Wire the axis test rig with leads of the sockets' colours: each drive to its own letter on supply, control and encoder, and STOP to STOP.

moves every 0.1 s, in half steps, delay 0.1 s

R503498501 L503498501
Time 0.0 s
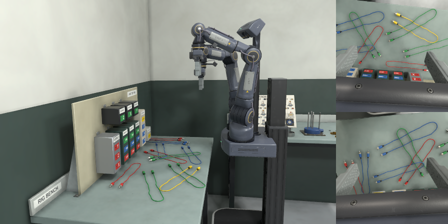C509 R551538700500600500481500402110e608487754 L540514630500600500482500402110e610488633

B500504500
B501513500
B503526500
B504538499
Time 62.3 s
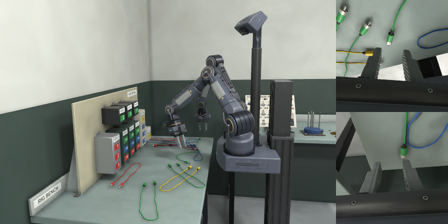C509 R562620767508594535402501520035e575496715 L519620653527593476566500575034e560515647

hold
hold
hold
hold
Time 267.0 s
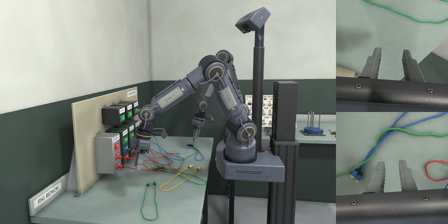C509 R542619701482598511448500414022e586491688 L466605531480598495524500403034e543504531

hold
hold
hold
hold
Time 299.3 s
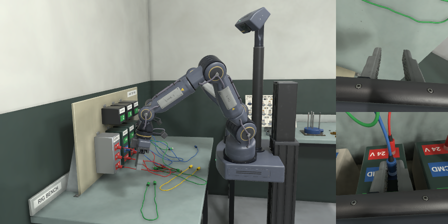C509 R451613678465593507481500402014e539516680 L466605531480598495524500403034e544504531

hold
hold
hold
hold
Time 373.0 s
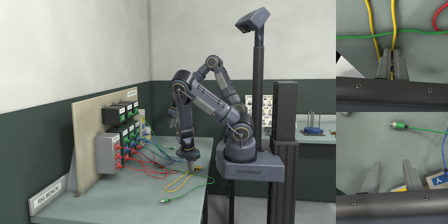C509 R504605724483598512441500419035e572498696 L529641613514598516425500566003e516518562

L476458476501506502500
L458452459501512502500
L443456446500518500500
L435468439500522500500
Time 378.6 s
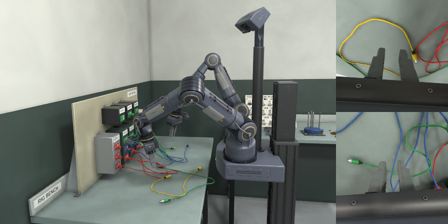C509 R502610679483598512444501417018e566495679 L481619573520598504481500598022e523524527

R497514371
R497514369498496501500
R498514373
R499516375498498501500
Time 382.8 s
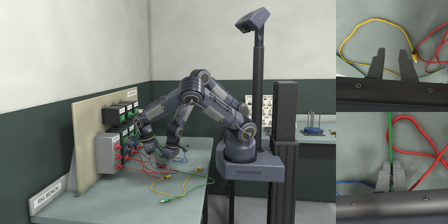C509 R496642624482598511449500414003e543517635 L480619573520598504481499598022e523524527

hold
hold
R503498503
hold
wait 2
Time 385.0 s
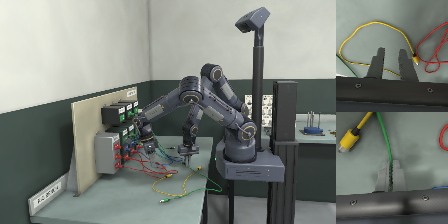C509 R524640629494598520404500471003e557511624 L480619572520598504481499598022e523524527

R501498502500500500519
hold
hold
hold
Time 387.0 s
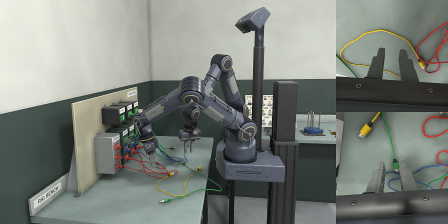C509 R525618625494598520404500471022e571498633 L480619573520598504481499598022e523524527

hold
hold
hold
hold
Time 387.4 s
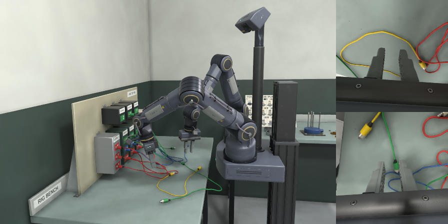C509 R525618625494598520404500471022e571498633 L480619573520598504481499598022e523524527

hold
hold
hold
hold
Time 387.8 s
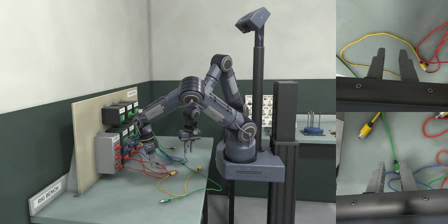C509 R525618625494598520404500471022e571498633 L480619573520598504481499598022e523524527

hold
hold
hold
hold
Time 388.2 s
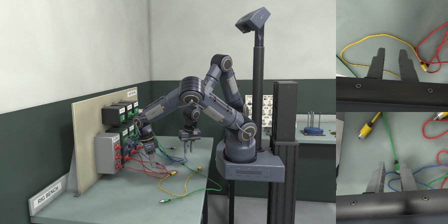C509 R525618625494598520404500471022e571498633 L480619573520598504481499598022e523524527

hold
hold
hold
hold
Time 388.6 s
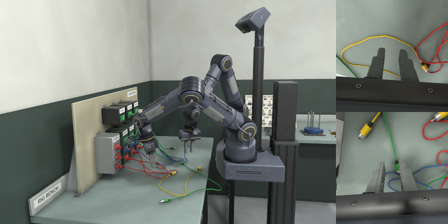C509 R525618625494598520404500471022e571498633 L480619573520598504481499598022e523524527

hold
hold
hold
hold
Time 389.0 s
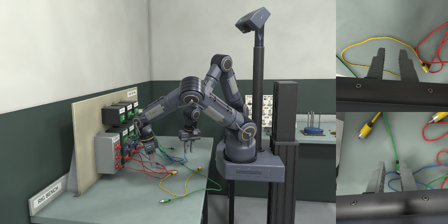C509 R525618625494598520404500471022e571498633 L480619573520598504481499598022e523524527

hold
hold
hold
hold
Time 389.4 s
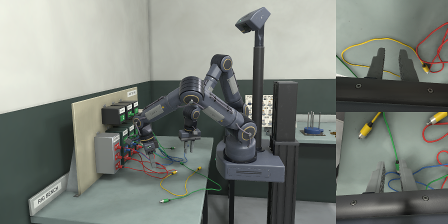C509 R525618625494598520404500471022e571498633 L480619573520598504481499598022e523524527

hold
hold
hold
hold
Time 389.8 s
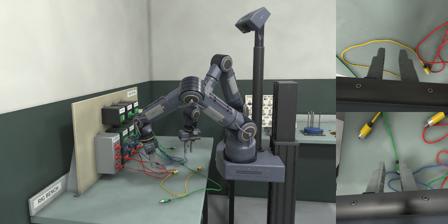C509 R525618625494598520404500471022e571498633 L480619573520598504481499598022e523524527

hold
hold
hold
hold
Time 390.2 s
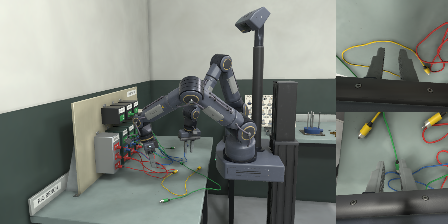C509 R525618625494598520404500471022e571498633 L480619573520598504481499598022e523524527

hold
hold
hold
hold
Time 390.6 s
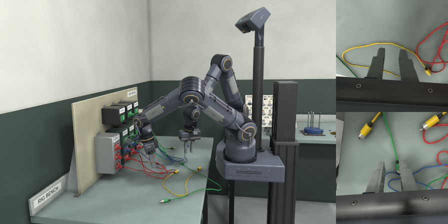C509 R525618625494598520404500471022e571498633 L480619573520598504481499598022e523524527

hold
hold
hold
hold
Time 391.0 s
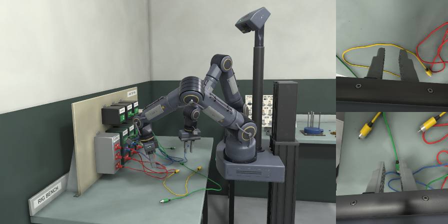C509 R525618625494598520404500471022e571498633 L480619573520598504481499598022e523524527

hold
hold
hold
hold
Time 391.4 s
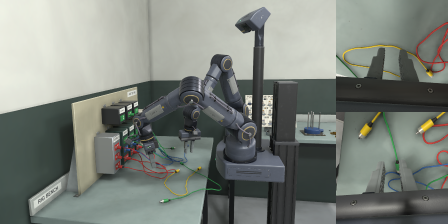C509 R525618625494598520404500471022e571498633 L480619573520598504481499598022e523524527

hold
hold
hold
hold
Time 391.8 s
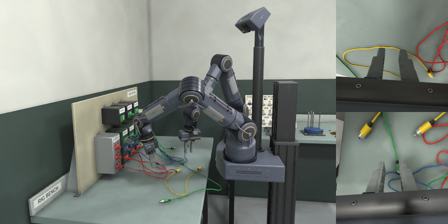C509 R525618625494598520404500471022e571498633 L480619573520598504481499598022e523524527

hold
hold
hold
hold
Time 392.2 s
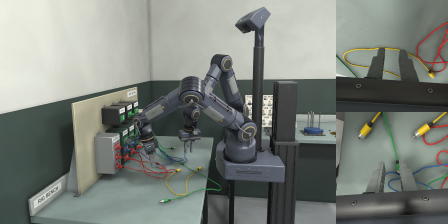C509 R525618625494598520404500471022e571498633 L480619573520598504481499598022e523524527

hold
hold
hold
hold
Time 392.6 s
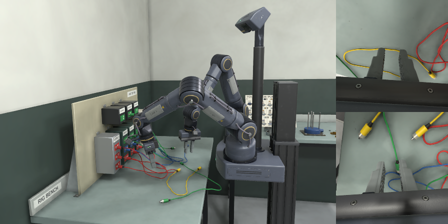C509 R525618625494598520404500471022e571498633 L480619573520598504481499598022e523524527

hold
hold
hold
hold
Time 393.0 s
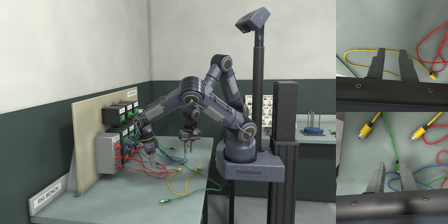C509 R525618625494598520404500471022e571498633 L480619573520598504481499598022e523524527

hold
hold
hold
hold
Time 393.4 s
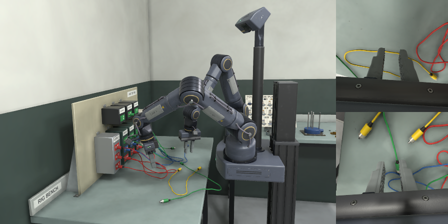C509 R525618625494598520404500471022e571498633 L480619573520598504481499598022e523524527

hold
hold
hold
hold
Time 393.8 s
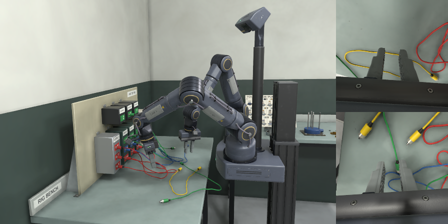C509 R525618625494598520404500471022e571498633 L480619573520598504481499598022e523524527

hold
hold
hold
hold
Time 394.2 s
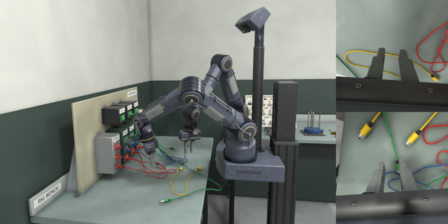C509 R525618625494598520404500471022e571498633 L480619573520598504481499598022e523524527

hold
hold
hold
hold
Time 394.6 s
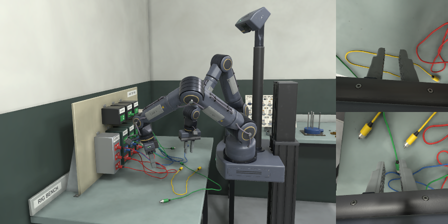C509 R525618625494598520404500471022e571498633 L480619573520598504481499598022e523524527

hold
hold
hold
hold
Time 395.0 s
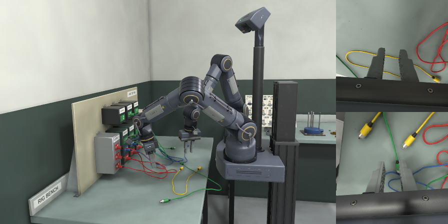C509 R525618625494598520404500471022e571498633 L480619573520598504481499598022e523524527

hold
hold
hold
hold
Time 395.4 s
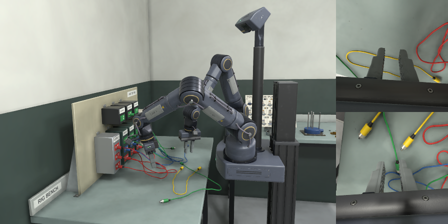C509 R525618625494598520404500471022e571498633 L480619573520598504481499598022e523524527

hold
hold
hold
hold
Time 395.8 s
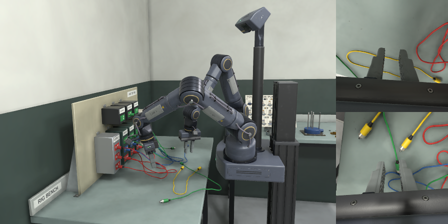C509 R525618625494598520404500471022e571498633 L480619573520598504481499598022e523524527

hold
hold
hold
hold
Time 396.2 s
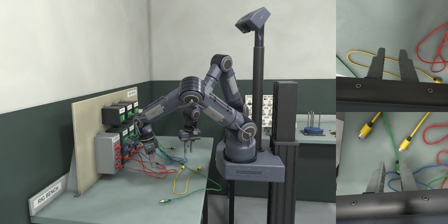C509 R525618625494598520404500471022e571498633 L480619573520598504481499598022e523524527

hold
hold
hold
hold
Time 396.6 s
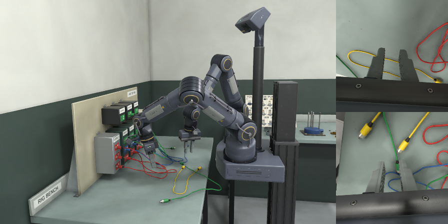C509 R525618625494598520404500471022e571498633 L480619573520598504481499598022e523524527

hold
hold
hold
hold
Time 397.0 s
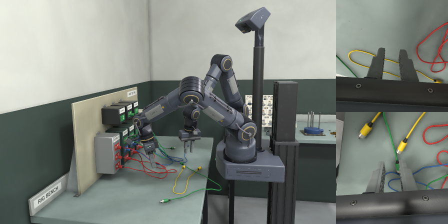C509 R525618625494598520404500471022e571498633 L480619573520598504481499598022e523524527

hold
hold
hold
hold
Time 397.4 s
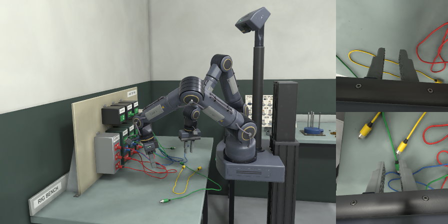C509 R525618625494598520404500471022e571498633 L480619573520598504481499598022e523524527

hold
hold
hold
hold
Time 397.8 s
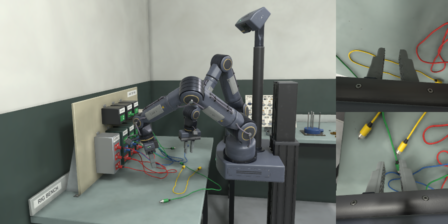C509 R525618625494598520404500471022e571498633 L480619573520598504481499598022e523524527

hold
hold
hold
hold
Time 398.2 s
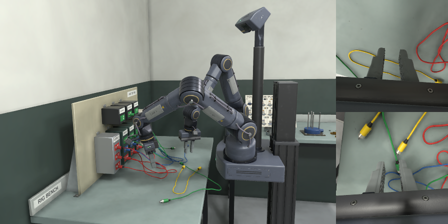C509 R525618625494598520404500471022e571498633 L480619573520598504481499598022e523524527

hold
hold
hold
hold
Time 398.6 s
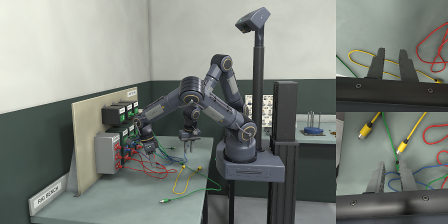C509 R525618625494598520404500471022e571498633 L480619573520598504481499598022e523524527

hold
hold
hold
hold
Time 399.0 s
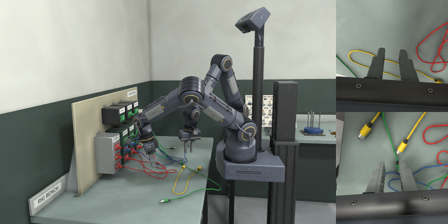C509 R525618625494598520404500471022e571498633 L480619573520598504481499598022e523524527

hold
hold
hold
hold
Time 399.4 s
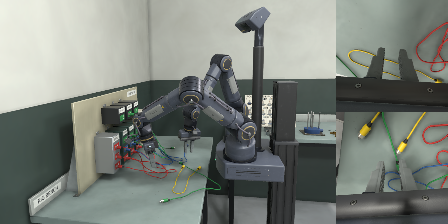C509 R525618625494598520404500471022e571498633 L480619573520598504481499598022e523524527

hold
hold
hold
hold
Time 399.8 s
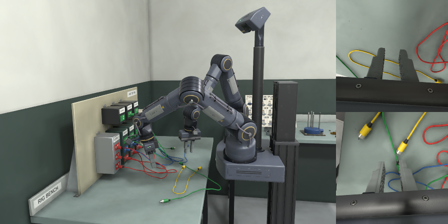C509 R525618625494598520404500471022e571498633 L480619573520598504481499598022e523524527

hold
hold
hold
hold
hold
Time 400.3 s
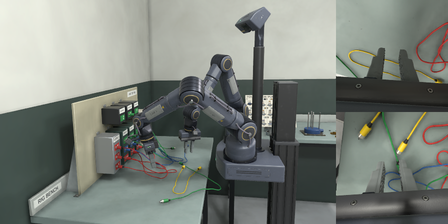C509 R525618625494598520404500471022e571498633 L480619573520598504481499598022e523524527

hold
R488518529509486503512
R473536555517474507500
R470540560519474509500
R475534554518476509500
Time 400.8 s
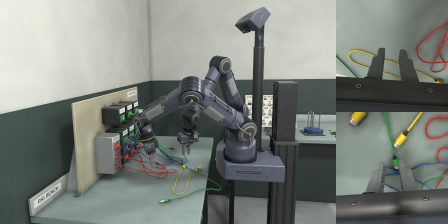C509 R520625634487595528409500458034e568502627 L480619573520598504481499598022e523524527

R485520534511484507500
hold
hold
hold
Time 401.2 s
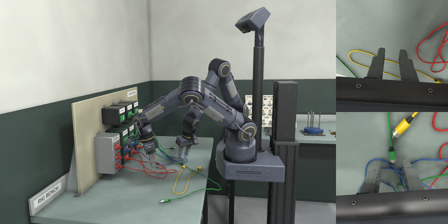C509 R518627638482593532413500451034e567504624 L480619573520598504481499598022e523524527

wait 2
R499522509
R495544516
R491550518
R492542515
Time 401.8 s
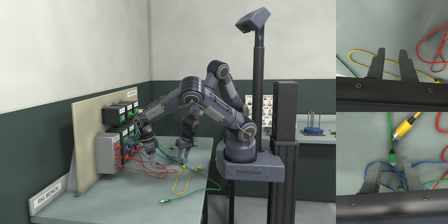C509 R517634640482593532413500451034e562510621 L480619573520598504481499598022e523524527

R493536513
R495532512
R499520509
R501506504500502500500
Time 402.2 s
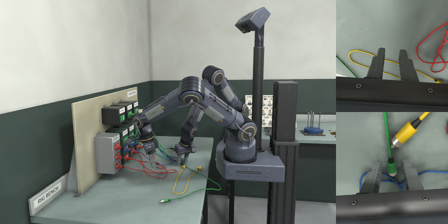C509 R515641642482593532413500451034e558514619 L480619573520598504481499598022e523524527

hold
R503500501500500500466
hold
hold
hold
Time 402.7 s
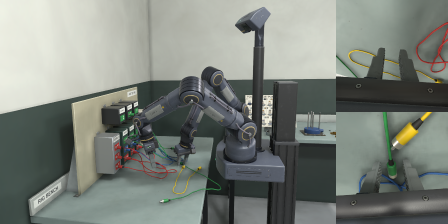C509 R515641642482593532412500452034e557515619 L480619573520598504481499598022e523524527

hold
hold
hold
R503500503
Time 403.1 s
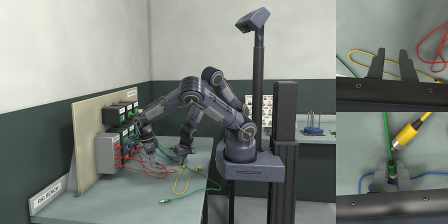C509 R515641642482593532412500452014e557515619 L480619573520598504481499598022e523524527

hold
hold
hold
R516496476490500495500
R526486456482498489500
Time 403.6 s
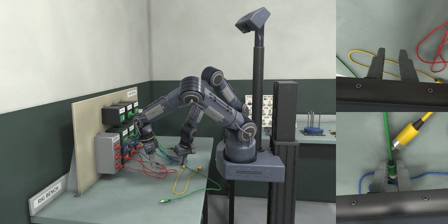C509 R517641640484594529412500452014e557514620 L480619572520598504481499598022e523524527

R521458466484492490500
R509428489492486496500e528438571
R495402516501478502500
R483386541506472505500
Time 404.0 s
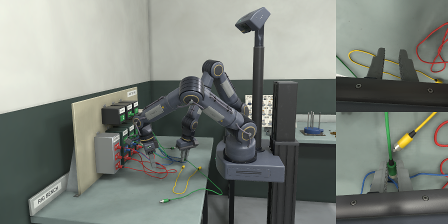C509 R519630636486597521416500445014e560505630 L480619573520598504481499598022e523524527

R477384553508468506500 L503498501498500501500
R470388560509466508500
R456398566509464508500
R440416571506462506500
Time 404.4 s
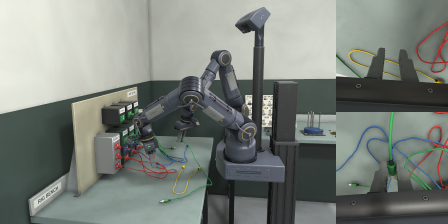C509 R511604649474594521435500424014e576490655 L481618573520598504481500598022e523524527

R421440575504458505500
R408464575503456503500
R401482571501458502500
R402494562500464500500
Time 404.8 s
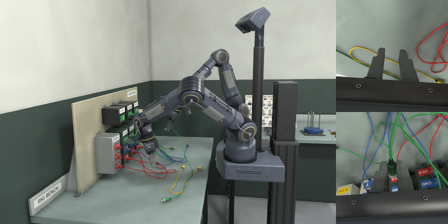C509 R495595663468593515458500409014e575490668 L480619573520598504481500598022e523524527

R409504549501472502500
R418512534501480502500
R423518522501486502500
R426522517501490502500
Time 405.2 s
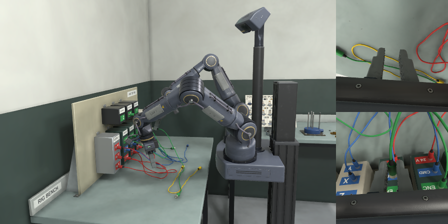C509 R475596673465593509476500403014e562496676 L480619573520598504481500598022e523524527

R433522513500492500500
R443518512
R466510506499498503500
hold
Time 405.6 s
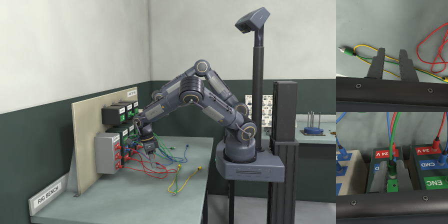C509 R461601676465593507480500402014e549506678 L480619573520598504481500598022e523524527

hold
hold
hold
hold
